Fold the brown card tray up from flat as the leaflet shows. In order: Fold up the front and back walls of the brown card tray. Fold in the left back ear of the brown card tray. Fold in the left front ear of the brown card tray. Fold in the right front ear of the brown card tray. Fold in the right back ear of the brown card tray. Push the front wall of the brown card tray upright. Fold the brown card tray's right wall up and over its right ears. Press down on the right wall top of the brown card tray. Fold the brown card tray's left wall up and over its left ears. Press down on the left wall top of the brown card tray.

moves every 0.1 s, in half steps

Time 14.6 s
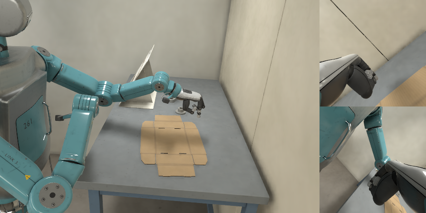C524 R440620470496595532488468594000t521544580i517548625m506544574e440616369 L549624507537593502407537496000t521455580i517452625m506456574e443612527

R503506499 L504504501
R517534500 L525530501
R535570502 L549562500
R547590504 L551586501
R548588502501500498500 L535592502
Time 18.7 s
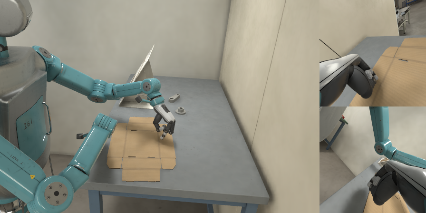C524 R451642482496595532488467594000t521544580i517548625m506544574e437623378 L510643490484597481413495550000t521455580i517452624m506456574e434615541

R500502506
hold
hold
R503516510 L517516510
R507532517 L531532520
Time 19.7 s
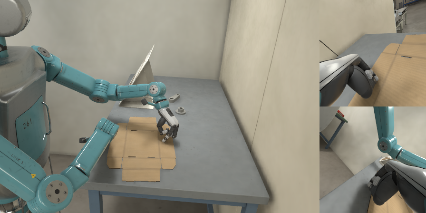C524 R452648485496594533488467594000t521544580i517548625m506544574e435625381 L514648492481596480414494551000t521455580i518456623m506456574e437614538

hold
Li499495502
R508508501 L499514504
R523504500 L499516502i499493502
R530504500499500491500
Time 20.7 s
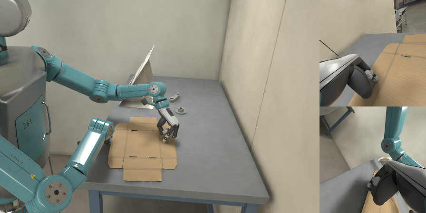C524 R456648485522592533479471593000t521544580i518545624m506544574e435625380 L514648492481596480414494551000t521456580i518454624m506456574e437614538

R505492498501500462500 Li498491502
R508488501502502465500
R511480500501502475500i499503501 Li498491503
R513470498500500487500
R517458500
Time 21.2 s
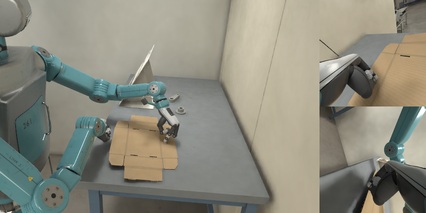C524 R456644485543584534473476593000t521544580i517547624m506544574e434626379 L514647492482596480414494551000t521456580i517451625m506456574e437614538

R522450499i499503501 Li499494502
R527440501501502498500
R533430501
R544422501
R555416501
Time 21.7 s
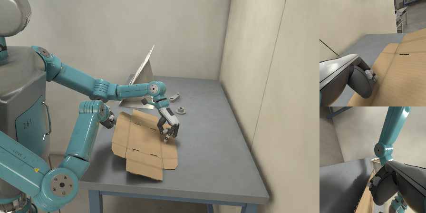C524 R462627485544583534473476593000t521544580i517549625m506544574e441618381 L514647492482596480414494551000t521455580i517451625m506456574e437614538

R561416503i499500500 Li499494501
R566416505i500498500
R556436503 Li499494502
R532468501 Li499493502
R494508500i500499500
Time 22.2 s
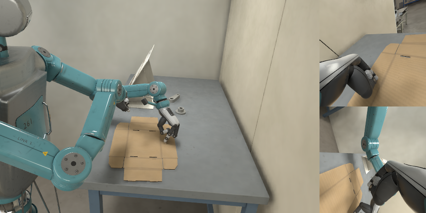C524 R475610486544583534473476593000t521544580i517548624m506544574e450605385 L515647492482596480414494551000t521455580i517452625m506456574e437614538

R456548499i500500501 Li499494502
R436574496 L494518500i499495501
R436584496 L494514500
R448586498500500506500 L494510498
R456588499500500519500 L494502498i499493502
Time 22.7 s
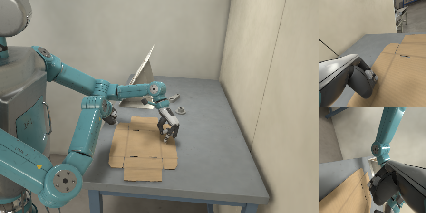C524 R462627485543584534473476593000t521544580i517547624m506544574e442618381 L514647492481596480414494551000t521456580i517452625m506456574e437614538

R465588498500500519500 L496494499
R471588498499500510500 L498484499i499495501
R483564500499500508500 L503476499500500494500i500498500
R498524499500500513500 L512470502500500481500i501504499
R508494501498500516500 L518470502501500473500i500503499
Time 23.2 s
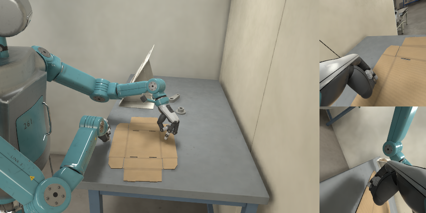C524 R455645485532589534477473593000t521544580i517547624m506544574e435625379 L515643492486597481414498551000t521455580i517451625m506456574e437613539

R513482500498500518500 L521468501502500471500
R527488501500500523500 L530476500502500471500
R554498502499500532500 L548486502501500473500
R564512504497500537500 L552506502499500478500
R552526502499500538500 L542528502499500485500
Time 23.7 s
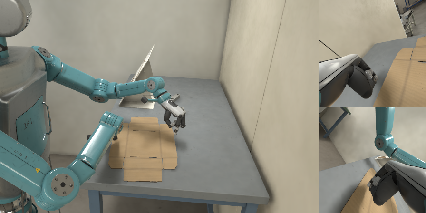C524 R464644485509594532484469594000t521544580i517547624m506544574e440619383 L526638492510598481416518551000t521455580i517452624m506456574e437614539

R527532501500500530500 L520544503501500490500
R511530500 L504544499
R503522499499500504500 L496534499
L496518499
hold
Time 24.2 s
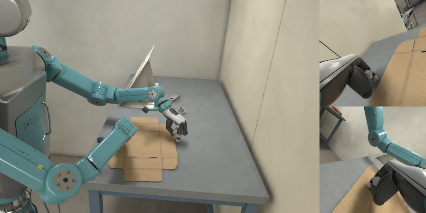C524 R467648486496594533488467593000t521544580i518547624m506544574e441619386 L528647492514597482417521551000t521455580i517452624m506456574e435617537

R500516500498500499500
Ri499502501
hold
Ri499503501
R501518498
L503500503
L503502503
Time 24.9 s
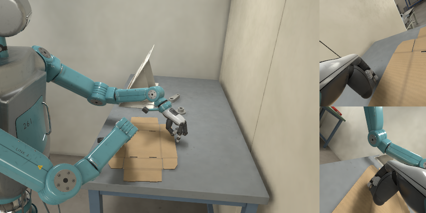C524 R467648486496594534488466593000t521544580i517547624m506544574e440619386 L528647493514597482417521551000t521455580i517452624m506456574e435617537

Ri499503501
L502502501
hold
hold
Le501492509
Ri499504501 Le503480522
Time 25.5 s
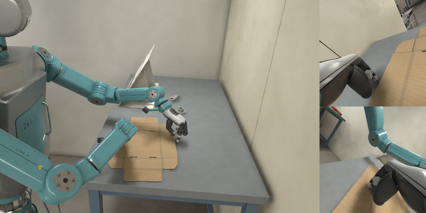C524 R467648486496594534488466593000t521544580i517547624m506544574e440619386 L528647493514597482417522551000t521455580i517452624m506456574e435616538

Le504470529
Le506468530
R500516500i499505502 Le507466528
Le508466526
hold
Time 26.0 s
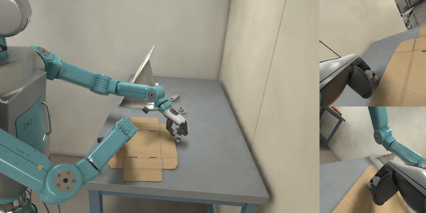C524 R467648486496594534488466593000t521544580i517547624m506544574e440619386 L528647493514597482417521551000t521455580i517452624m506456574e437608545

Ri499504501 Le502488507
Ri499502501
Ri499503501
hold
Ri499502501
Ri499503501 L502504501499500497500
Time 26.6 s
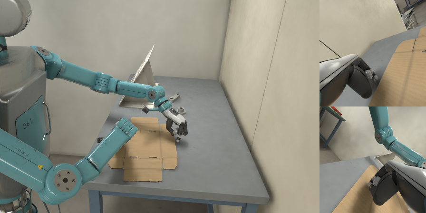C524 R467648486496594533488466593000t521544580i517547624m506544574e440619386 L528647493514597482417521551000t521455580i517452624m506456574e437606546

Ri499504501 L497510501500500483500
L491514501501500473500
L481510500501500479500
Ri499506502 L479504499499500496500
L487504500498500516500
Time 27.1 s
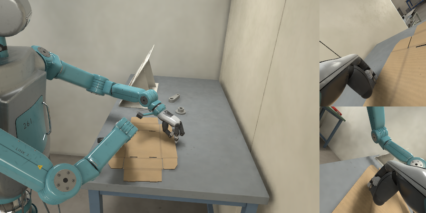C524 R467648486496594533488466593000t521544580i517547624m506544574e440619386 L525648493527595482420532551000t521455580i517450625m506456574e431610550

L498502499499500532500i500501500
L503500499499502540500i500502499
L503500499498502542500
L503498499499500540500i501506498
L501496498499500540500i501507498
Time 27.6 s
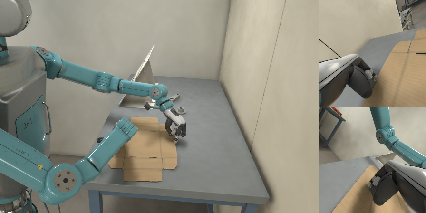C524 R467648485496594533488466593000t521544580i517548625m506544574e440619386 L525648493497598481414507551000t521455580i516448626m506456574e440604543

L498492499500502536500i501508498
L498488499500502530500
L496492499500500519500i501506498
L496498499499500508500
Li502509497
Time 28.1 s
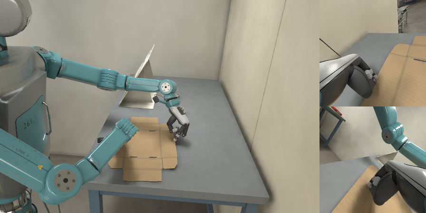C524 R467648485496594533488466593000t521544580i517548625m506544574e440619386 L524646493477595480414490551000t521455580i516448626m506456574e447599536

L497502497i502510497
Li502510496
L494490498i502511496
L494472498i502511496
Ri499504501 L490456499
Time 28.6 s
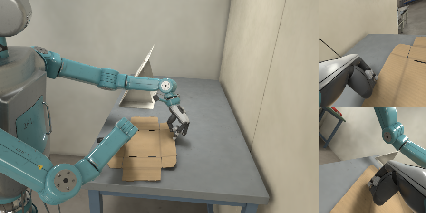C524 R467648486495594533488466593000t521544580i517549625m506544574e440619386 L524643493477595480414490551000t521456580i518451625m506456574e447598537

L485448499
Ri499503501 L485438501i500502499
Ri499503501 L480432501i499499500e496472528
Ri499502501 L473426499i499498501
L464424500
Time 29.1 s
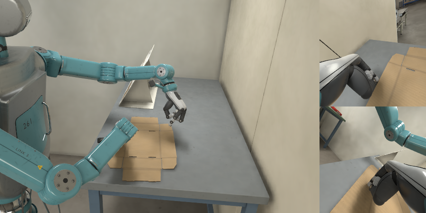C524 R467648486496594534488466593000t521544580i517550625m506544574e440619386 L518626492477595481415490551000t521456580i518456623m506456574e446592543

L456424499
Ri499503501 L449430499i500498501
L441436498
Ri499502501 L434442500i500498501
Ri499500500 L449458501
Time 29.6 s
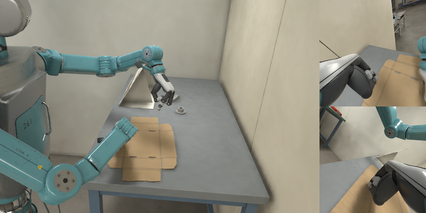C524 R467648486496594534488466593000t521544580i517550625m506544574e440619386 L504608492477595481415490551000t521456580i518453624m506456574e441588553

L478482501
L517514500
L552542502
R503514499i499500500 L573564503
R504510499 L577576504
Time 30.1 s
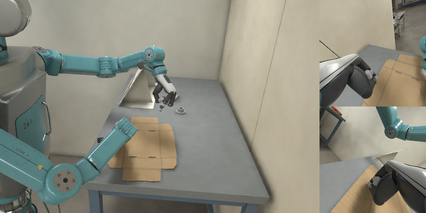C524 R467648486496594533488466593000t521544580i517549625m506544574e440619386 L509612492476595480415489551000t521456580i518453624m506456574e443589549

R506504500i500499500 L571586504501500496500
R504498501498502499500 L565596502501500492500e516524461
R502490501 L557600501501500485500e507530469
R500480500i500499500 L546600502500500477500e493542483
R492474499500500489500 L527574501501500473500
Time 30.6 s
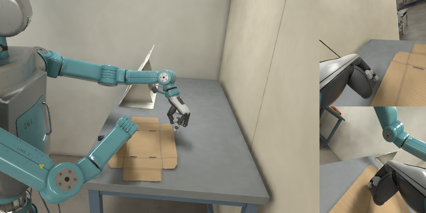C524 R468646486496594533488467594000t521544580i517549625m506544574e441618386 L525636492484597480415497552000t521456580i518453624m506456574e446596540

R481472500500500477500 L508538503502498477500
R475470499501500467500 L496508501502498482500
R473470499502500465500 L492500499501500485500
R471478498502500477500 L488502509499506491500
R468488499499500496500 L483504524494512500500
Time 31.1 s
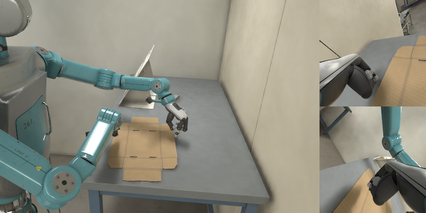C524 R463638485519592533481470594000t521544580i517547624m506544574e441618381 L525641493499598481415509553000t521456580i518453624m506456574e441601545

R467496499499500508500 L477506534493516508500
R467498499500500511500 L476508538492520510500
R473504499500500511500 L476510538492520510500
R481516500499500508500 L476518536492520510500
R487522500500498506500 L476524536492520510500
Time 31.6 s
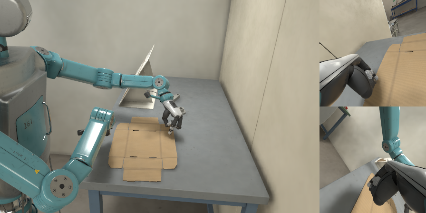C524 R455639485512594533484469594000t521544580i517547624m506544574e439620381 L519643502488596476425507565000t521456580i518453624m506456574e439602548

R490524499500500506500 L476526536492518510500
R494530500499500504500 L480526527495514507500
R500538500 L490526511
R504530499 L497520501
R504516499 L497518501501500503500i499498500
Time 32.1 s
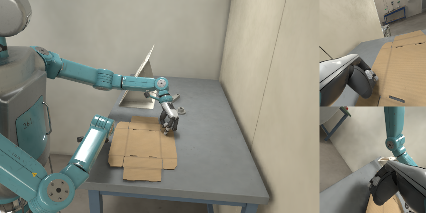C524 R454646485510594533484469594000t521544580i517547624m506544574e437623380 L515648507482595473431507572000t521456580i518454624m506456574e439602546

L497518503
hold
Li499498501
hold
Li499497501
R501500503 Li499496501
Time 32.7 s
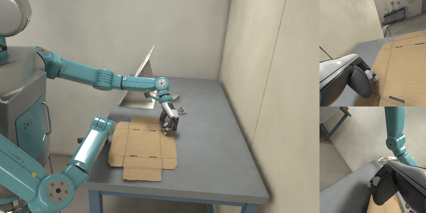C524 R454647485510594533484469594000t521544580i517547624m506544574e437623380 L515648507482594473431508572000t521456580i517454624m506456574e439602546

R503500503
hold
Li499498501
Li499497501
Li499498501
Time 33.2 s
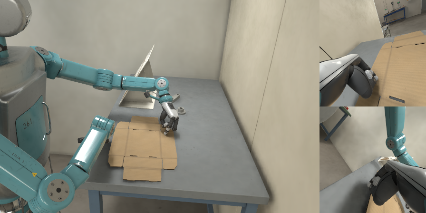C524 R454647485510594533484469594000t521544580i517547624m506544574e437623380 L515648507482594473431508572000t521455580i517454624m506456574e439602546

R504502501501500503500 Li499495501
R511504500501502509500
R517504500500502513500 Li499496501
R519492500 Li498492503
R516478502 Li498491503
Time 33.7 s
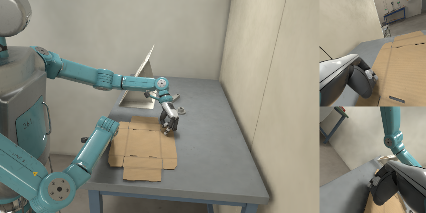C524 R456647485504594533487468594000t521544580i517547624m506544574e438622381 L515647507482594473431508572000t521455580i517453624m506456574e439602546

R515466501499500497500 Li498493502
R516462502499500496500 L499520502i499495502
R523460502500500494500
R529462502500500494500 Li499494502
R527466501500500494500 Li499495501
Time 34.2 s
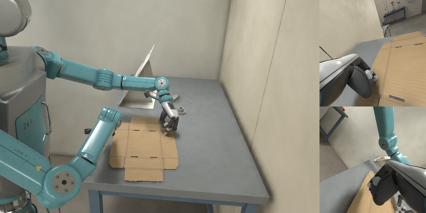C524 R461637485507594532485469594000t521544580i517547624m506544574e442618382 L515647507482594473431508572000t521455580i517452624m506456574e440602546

R527472501500500494500 Li499496501
R532476501500500494500 L497520501502500505500i499496501
R531480503500500494500 L497520501502500507500i499497501
R516484502500500487500 L497520501504500508500i498493502
R504484501501500479500 L497520501503500510500i499497501
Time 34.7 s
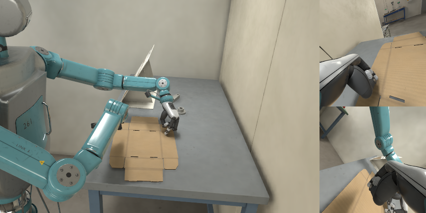C524 R467631486514593533483470594000t521544580i517547624m506544574e445613383 L516647507479594473431506572000t521455580i517452624m506456574e441602545

R506468500501500473500 L497520503503500510500i498493502
R521450501500500470500 L497520501501500509500i499498500
R540438501501500468500 L497520501501500509500i499495501
R552434504501500473500 L497520501504500508500i500501500
R561440503502502484500 L497520503504500506500i500502500
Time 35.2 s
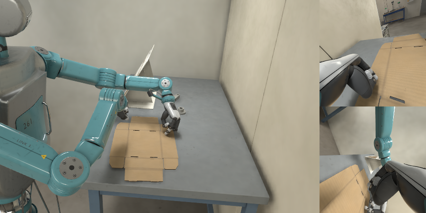C524 R475617486538586533476474594000t521544580i517547624m506544574e449607383 L516647507474593472431502572000t521455580i517452624m506456574e443600542

R559450502 Li499498501
R540472501500500500500 Li500501500
Li500502499
Li500503499
Li501504498
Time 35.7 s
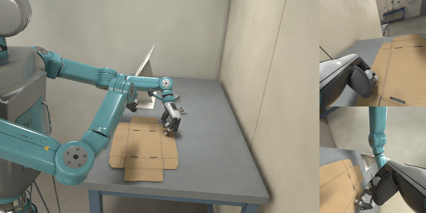C524 R483611486540585533475475594000t521544580i517547624m506544574e451601385 L516648507473592473431502572000t521455580i518454624m506456574e444600541

hold
Li501504498
hold
Li500503499
Li500501500
hold
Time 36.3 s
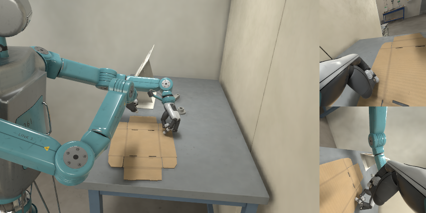C524 R483611486540585533475475594000t521544580i517547624m506544574e451601385 L516648507473592473431501572000t521455580i519461620m506456574e444600541

hold
R473524503499500510500 L497488503501498496500
R446548504499498521500 L498466499503496491500
R433558504499498527500 L507464487503492480500i499498501
R435560502499498527500 L515480476503488473500i499493503
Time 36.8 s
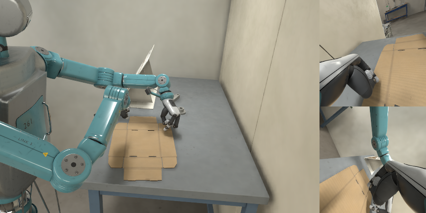C524 R472620487527590533478472594000t521544580i517547624m506544574e449607385 L517643506483595474429506570000t521456580i519460621m506456574e440601547

R440564502499498527500 L523494466503488469500i499493503
R444566503499498527500 L529496461503488467500i499494503e483514511
R448568503499498527500 L530498458503488467500e490512505
R453570502499500525500 L530502458503488469500
R456576503499500525500 L527514459503488469500
